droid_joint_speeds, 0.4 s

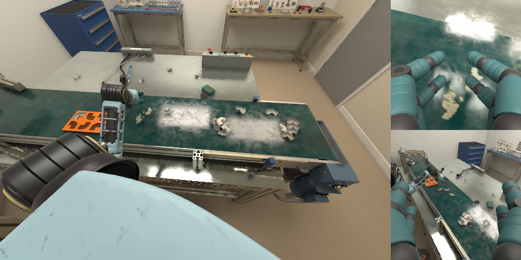R joints 54 54 8 109 -49 86 -112, 367 -214 532, 17 97 -16, 98 -16 9, 112, tips 19 -66 131, 19 66 131, -19 66 131, -19 -66 131. L joints -8 19 40 122 13 -81 102, 409 564 98, 53 46 -71, 64 -77 -1, 26, tips 19 21 131, 19 -21 131, -19 -21 131, -19 21 131. Torso joints 770. Base. Head 30 55. Camera 115 36 559, 50 29 -82, 50 -87 0

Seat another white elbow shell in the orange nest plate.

[0.00, 0.00, 0.00, 0.00, 0.00, 0.00, 0.00, 0.00, 0.000, 0.000, 0.000, 0.000, 0.000, 0.000, 0.000, 0.000, 0.000, 0.000, 0.000, 0.000, 0.04, 0.08, -0.43, -0.10, 0.46, 0.22, -0.48, 0.77, 0.000, 0.000, 0.000, 0.000, 0.000, 0.000, 0.000, 0.000, 0.000, 0.000, 0.000, 0.000, 0.000, 0.000, 0.000, 0.000, 0.00, 0.00]
